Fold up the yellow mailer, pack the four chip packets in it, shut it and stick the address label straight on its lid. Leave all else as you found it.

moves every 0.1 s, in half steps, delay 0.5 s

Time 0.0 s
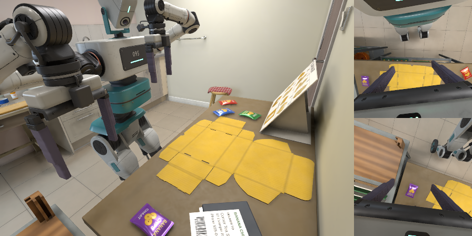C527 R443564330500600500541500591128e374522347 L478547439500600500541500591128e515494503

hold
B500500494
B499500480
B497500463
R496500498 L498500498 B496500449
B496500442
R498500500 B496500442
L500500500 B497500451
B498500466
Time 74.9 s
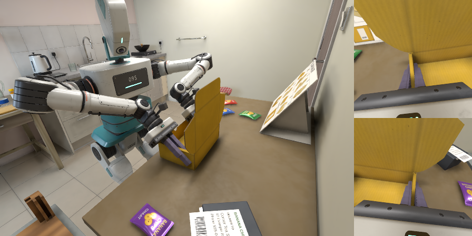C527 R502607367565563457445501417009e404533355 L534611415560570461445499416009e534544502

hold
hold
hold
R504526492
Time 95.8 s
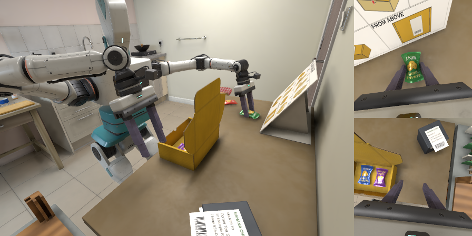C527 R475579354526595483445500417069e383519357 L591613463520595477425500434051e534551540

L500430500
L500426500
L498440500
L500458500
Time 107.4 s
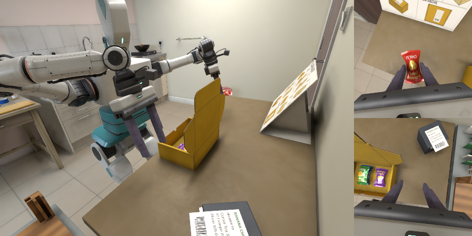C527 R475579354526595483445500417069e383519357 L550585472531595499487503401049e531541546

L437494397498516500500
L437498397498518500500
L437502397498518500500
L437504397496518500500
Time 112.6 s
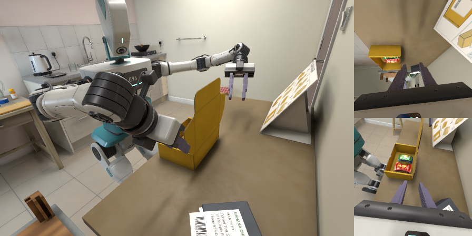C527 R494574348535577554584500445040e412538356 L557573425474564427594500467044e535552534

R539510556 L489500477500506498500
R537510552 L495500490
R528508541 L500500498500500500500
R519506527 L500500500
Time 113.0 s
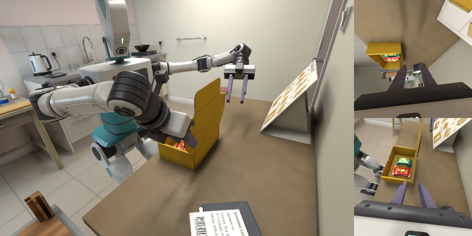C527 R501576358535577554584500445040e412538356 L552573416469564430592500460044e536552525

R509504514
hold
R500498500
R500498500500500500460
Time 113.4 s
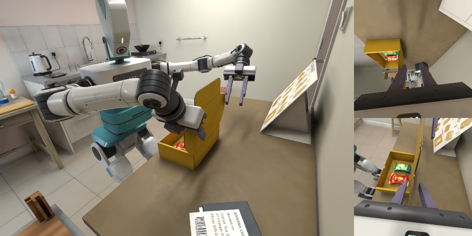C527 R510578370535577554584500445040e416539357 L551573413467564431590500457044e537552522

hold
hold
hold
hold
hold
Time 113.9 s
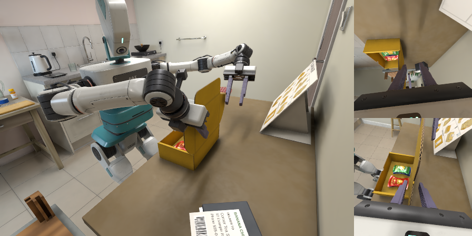C527 R510579371535577554584500445040e416539357 L551573413467564431590500457044e537552522

hold
hold
L490500505498504502500
L481500511496506502500
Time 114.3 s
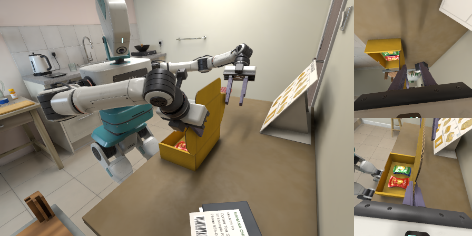C527 R510579371535577554584500445002e416539358 L551573413467564431590500457044e537552522

L469500514490508505500
L457498514484510507500
L450500505482510509500
L447500491483510511500
L449500475485510511500
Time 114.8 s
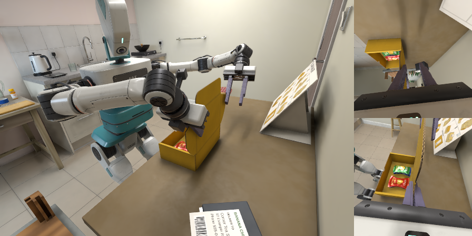C527 R510579371535577554584500445002e416539357 L549573413466563431590500456044e537552523

L456498462485508511500
L464500454488506509500
L469502450492504506500
L473502449494502504500
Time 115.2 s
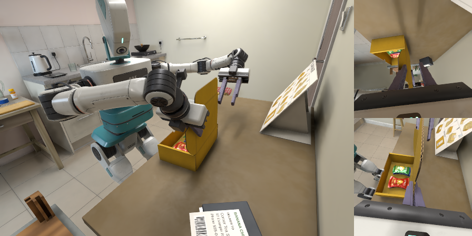C527 R510579371534577555585500448003e417539358 L541573416459553426587499451043e536558530

L475504451494500502500
L474508453492500504500
L476510457492498504500
L482508467494498504500
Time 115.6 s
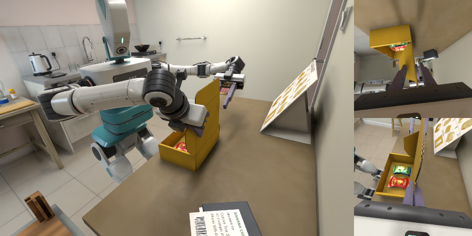C527 R510579371535577554584500445002e416539357 L532573408451543424584500446044e536563525

L487504479494500502500
L493502488
hold
hold
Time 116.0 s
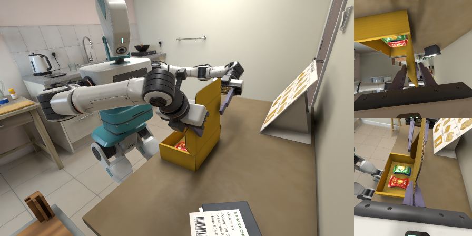C527 R510579371535577553583500445002e416539357 L526575396449537422584500445044e536566518

L500500500500498500460
L500500500500498500460
L500500500500500500460
hold
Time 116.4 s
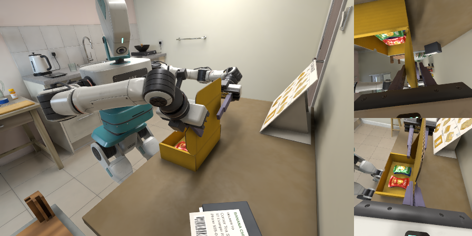C527 R510579371535577553583500445002e416539357 L524575393449534421584500445044e535567516

hold
L504500500500500500472
L502500500
hold
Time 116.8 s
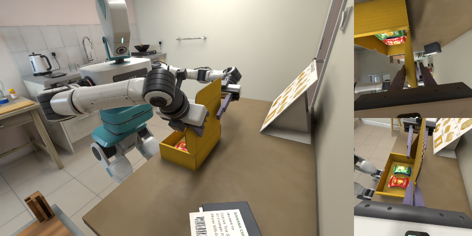C527 R510579371535577553583500445002e416539357 L524575393449534421584500446044e535567517

R500502498500500500520
hold
hold
hold
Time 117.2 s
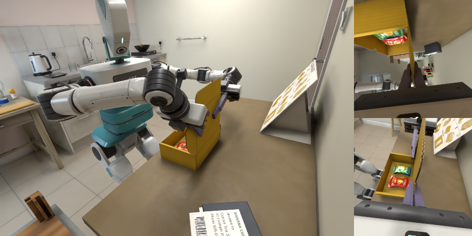C527 R511579371535577554584500445002e416539358 L524575393449534421584500445011e535567516

R498498498
R491494486
R480488469500500498500
R469482452498500496500
R461478438498500496500
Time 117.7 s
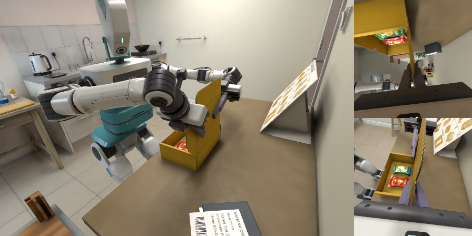C527 R510579371535577554584500445022e416539358 L524575393449534421584500446010e535567516

R456476432498500496500
R456476430496500496500
R461478436496500496500
R467482442498500496478
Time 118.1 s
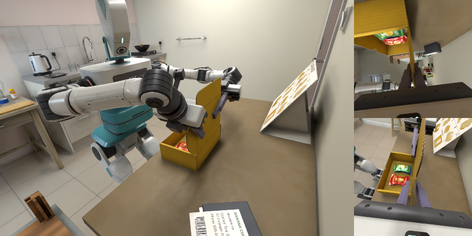C527 R507577366536577553584499445022e413539356 L524575393449534421584500446010e535567516

R484488455
R498494470498498498500
R513498483496498494500
R522502491494500492500
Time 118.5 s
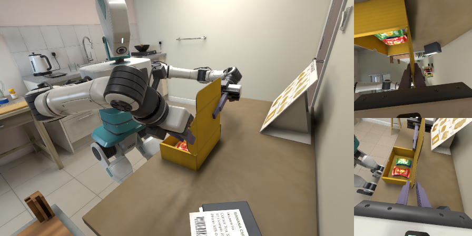C527 R498572351539577551583495445022e410537355 L524575393449534421584500446010e535567516

R526504501496502494500
R526502509496500496500
R519502513498500498500
R513502513
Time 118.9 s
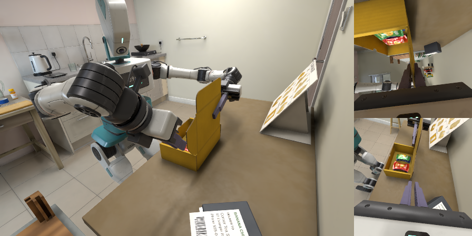C527 R495569342540576551584492446000e414537357 L524575393449534421584500446010e535567516

R506502508
hold
hold
hold
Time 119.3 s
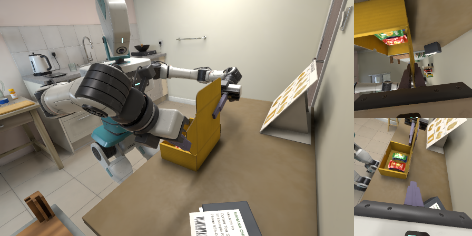C527 R501570343544576548583486446000e416537358 L524575393449534421584500446010e535567516

R507500514
R511500527500504500500
R512500541504516504500e455494482
R509498552509528510500
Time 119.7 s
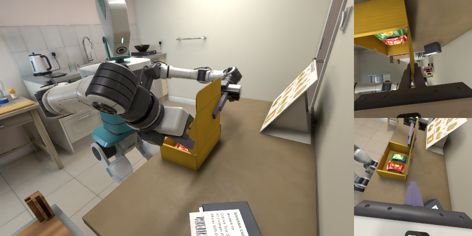C527 R502570344544576548583486446000e415537358 L524575393449534421584500446010e535567516

R503500550513538513500
R496500540515544513500
R489500527515546515500
R489500519515548515500
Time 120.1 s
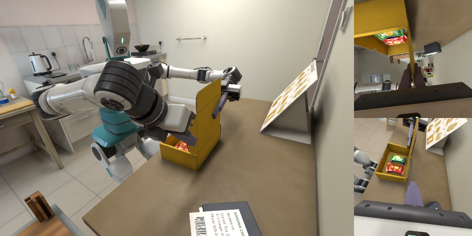C527 R504570350546576546580488441000e410537355 L524575393449534421584500446010e535567516

R489500517515548515500
R489498515517548515500
R491498516517546515500e478472505
R493498518515546517500
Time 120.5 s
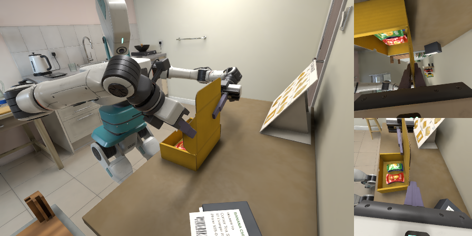C527 R503570359552577537554504416000e398534353 L524575393448534422583500445010e535567516

R495498518515548517500
R497498518515548515500
R499498520517548515500
R501496520517548515500
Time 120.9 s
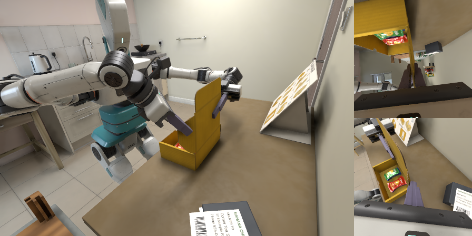C527 R501571361554580527523517404000e391530353 L524575394447533422583500444010e535567516

R501496518515546515500
R501498518513544515500 L500504498500498496500
R493502520511534511500 L494506502495498488500
R485506521508520506500 L488506507491496482500
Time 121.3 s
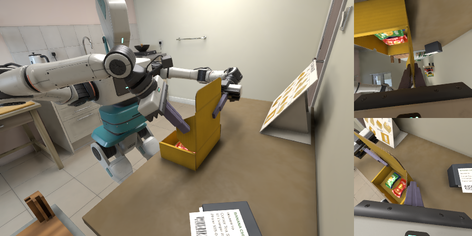C527 R500571365552584516484528405000e390524355 L524575393448533421583500445010e535568516

R477512521504510504500 L484508509487496475500
R475516521 L481510511482498471500
R475518519e478498499 L481512513480500469500
R477522515 L481514513480500471500
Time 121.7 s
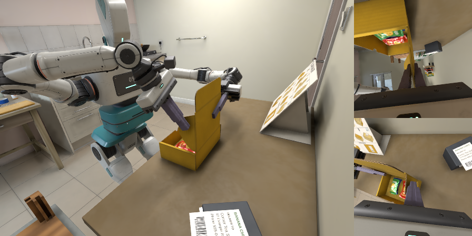C527 R499571369547588508452533419000e393518358 L523575394449533421583496445010e535568517

R481524515 L483516513480500471500
R481526513 L483518511478500469500
R483528513 L485520511478500469500
R487528513 L487522511480500471500
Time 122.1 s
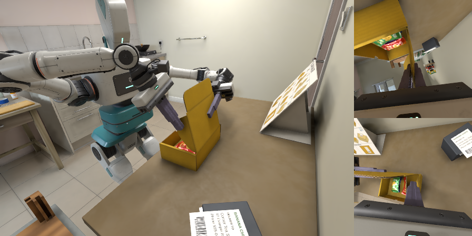C527 R493575373546588507448534422000e388517358 L518577397458532415579468448010e535569525

R489528511 L486522509481500473500
R488522507 L488522509481500473500
R482500501 L490522507483502477500
R476472497496500502500 L492520504487502481500
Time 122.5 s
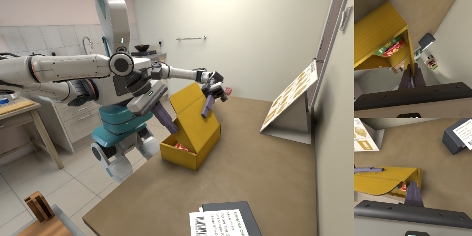C527 R489580376546588507448534422000e384518357 L515579399465529411570446454010e533572533

R472440501488500505500 L494516502491500486500
R471420512482500507500e489450529 L498514500494500492500
R481422525478500509500 L500510500496500496500
R498436538477502511500
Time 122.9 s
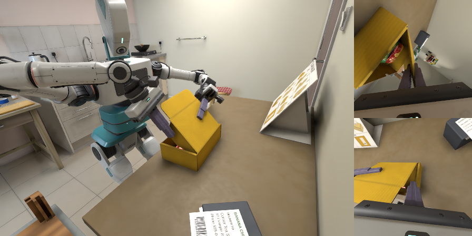C527 R485583377546588508448534422000e381520356 L512583401470523407557426463010e531576538

R521464557475502511500
R538488570477500511500
R537498562482500509500
R528502545488500505500
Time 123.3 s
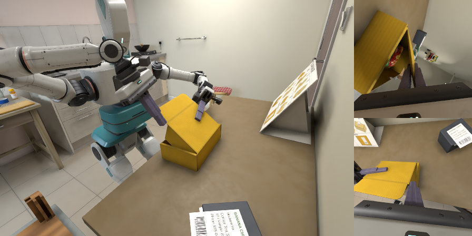C527 R480566381541591494446519418000e379511362 L511584402472521406550420467010e530578540

R515502521494500502500
R504502506498500500500
hold
hold
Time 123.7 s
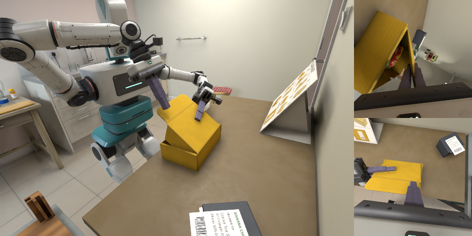C527 R486563394535592480445503417000e395498374 L511584402472521406550420467010e530577540

hold
hold
R502500498
hold
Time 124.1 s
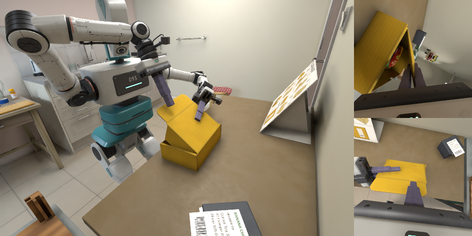C527 R488563397534591477445500417000e399496377 L511584402472521406550420467010e530578540

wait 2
R501504510
R497508520500498500500 L502506500498500502500
R493516528e501490512
R490524531
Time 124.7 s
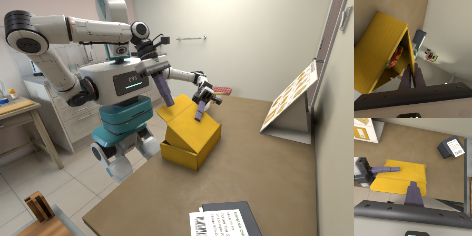C527 R488563396534591477445500417000e398496377 L511584402472521406550420467010e530578540

R485532523
R483542515 L502504498500500502500
R486550509
R494554504 L504502498
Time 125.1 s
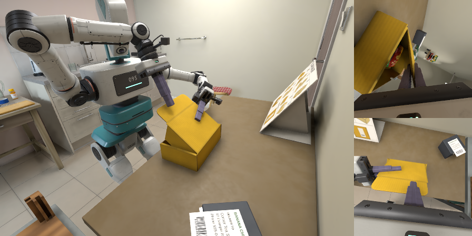C527 R487564399534591478446500416000e399495378 L511585402472520406550419468010e530578540

R502554498
R508552494502498504500 L504500498502500506500
R515550487504498506500 L504502498502500504500
R521548483504500508500 L502502498500500504500
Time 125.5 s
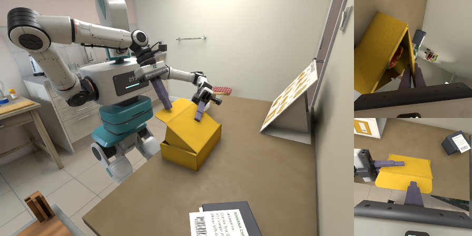C527 R484571404535591477446500416000e400495378 L510585402472520406548418469010e530578540

R521544483507502510500 L502504498500498500500
R517536487507500512500 L500506500498500496500
R510522493505500510500 L494512502494502492500
R504516498504500508500 L492514504491502488500
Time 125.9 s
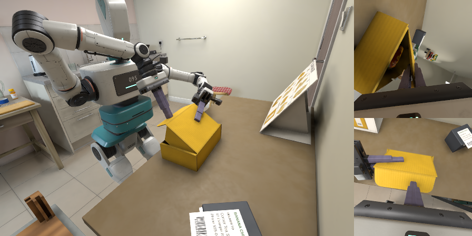C527 R486581403535591478446500416000e404498377 L510585402472519406548418469011e529579540

R500512500504500506500 L492516504491502488500
R498512500504500508500 L492516504491502488500
R496512502504500508500e508504500 L492516502491502488500
R496512502506500508500 L494516502491502488500
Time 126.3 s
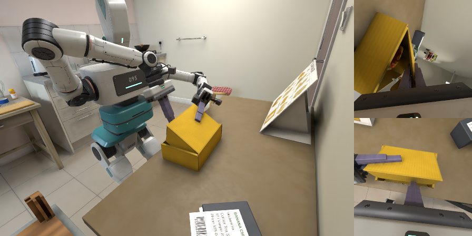C527 R489589401527595482446500416000e410502375 L511586402474518405544415472010e529579541

R494514502507500510500 L494514502494502492500
R494520504507500510500 L496512502496502494500
R496522502504500508500 L496510502
R498524500 L496508500498502500500
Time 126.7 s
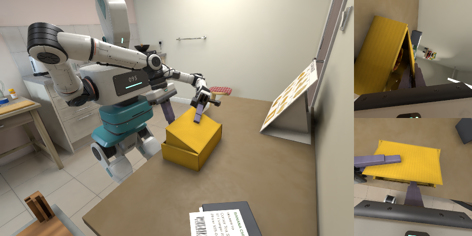C527 R488592402522597486446500416000e412504374 L510588403476514404536409477010e527583542

R500520500502500502500 L496508500
R498524498 L496508500498502500510
R498526498
hold
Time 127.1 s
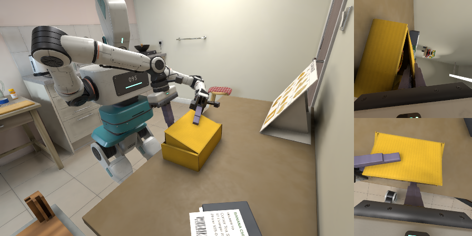C527 R486596403515598491446500416000e415507373 L509590403477512403528406482010e526586543

hold
L500502500500502502500
L502502506504502500500
L505502512506502498500
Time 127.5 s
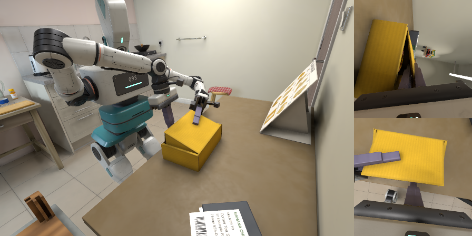C527 R486596403515599491446501416000e415507373 L509590403477511403527405482010e525587543

L507502522510504495500
L510500530512504495500
L512500537512504495500
L512500543
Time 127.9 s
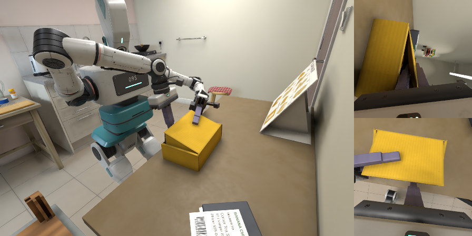C527 R486596403515598491446500416000e415507373 L509591403475512404527406481020e525587543

L515498549504502500500
L515498551
L512498541
L509498528
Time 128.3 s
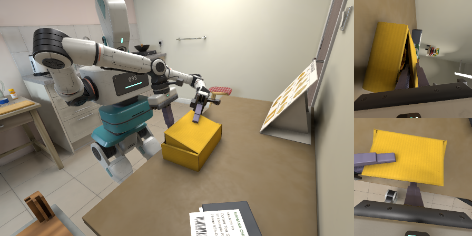C527 R486596403515598491446500416000e415507373 L510591409473520406523406474021e526581548

L505500514
hold
hold
hold
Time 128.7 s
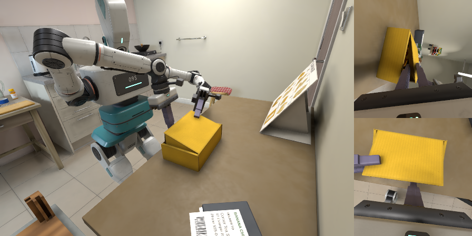C527 R486596403515598491446500416000e415507373 L512590419473523406523407471021e522578558

hold
L502502498
L504504498
hold
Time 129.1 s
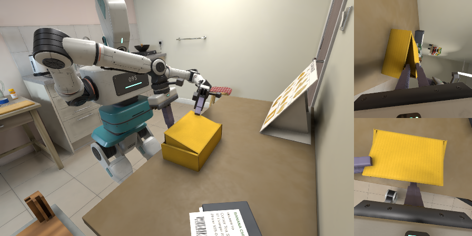C527 R486596403515598491446500416000e415507373 L513590422473523407522407471021e522577559

hold
R498508498
R500490496
R502456496
R506424496500500500500
R510420495
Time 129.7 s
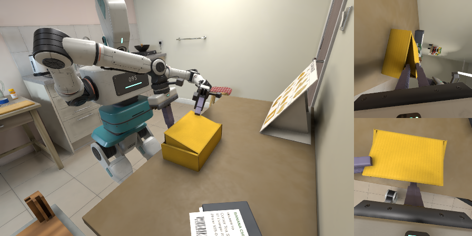C527 R486596403515598491446500416000e415507373 L513590422472522407522407471021e522577559

R517434489
R533466480e515496513
R543498474 L500502500
R533520478 L502500506
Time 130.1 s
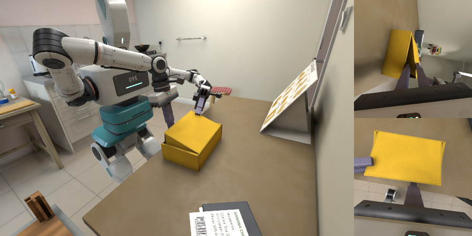C527 R486590403513599492446500416000e413505374 L514590422472522407523407471021e522578559

R517528487 L505498514
R508520496 L510494532
R502512500 L512488543
R498512502 L514476543506502494500
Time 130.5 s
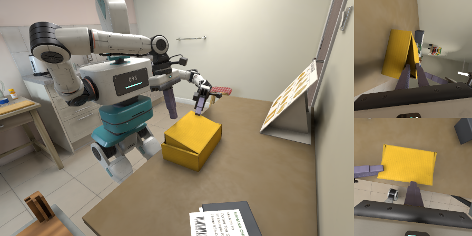C527 R492578399513599492446500416000e415504376 L514590422472522407523407471021e522578559

R496520500 L514462537515506485500
R496530502 L509448528523510477500
R494538502 L509446520527510475500
R496544502 L511462511521506481500
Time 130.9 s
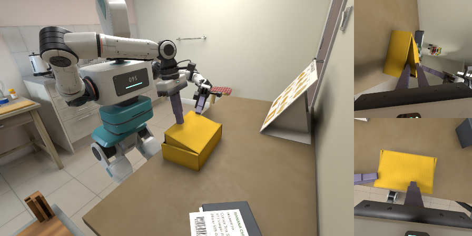C527 R495583397513599492446500416000e417506375 L515589427472523407523407471020e519574565

R496540502 L506480506511502489500
R498532500 L502492502
R498522500
hold
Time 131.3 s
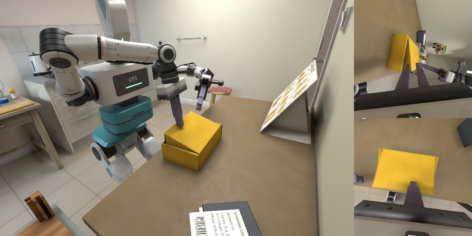C527 R494587398513599491446500416000e418508374 L517579434472538412509410458020e521565565

R496498498
R492474496
R490450495
R488448497
